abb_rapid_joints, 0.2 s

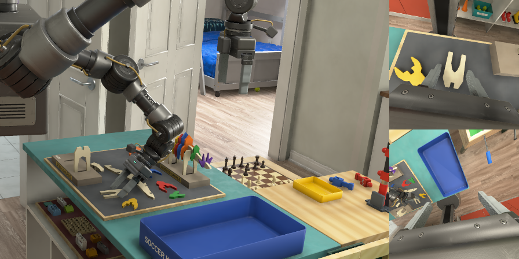R joints 136 20 -132 83 -74 45 143, 566 -263 1263, 0 0 -100, 0 -100 0, 110. L joints 72 4 -133 49 -72 48 137, 416 186 788, -68 -6 -73, -8 100 -1, 60. Torso joints 815. Camera -66 -1503 1577, 38 87 -30, 92 -37 9
T_ROB_R: MoveAbsJ [136.4,20.3,-131.6,83.3,-74.5,44.9,143.0], vmax, fine, tool0;
T_ROB_R: g_MoveTo 110.0;
T_ROB_L: MoveAbsJ [72.1,3.6,-133.0,49.0,-72.4,47.9,137.0], vmax, fine, tool0;
T_ROB_L: g_MoveTo 59.7;
Set_torso [814.7];

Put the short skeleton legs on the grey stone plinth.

T_ROB_L: MoveAbsJ [72.1,3.9,-132.8,49.3,-72.4,47.7,137.1], vmax, fine, tool0;
T_ROB_L: g_MoveTo 33.7;
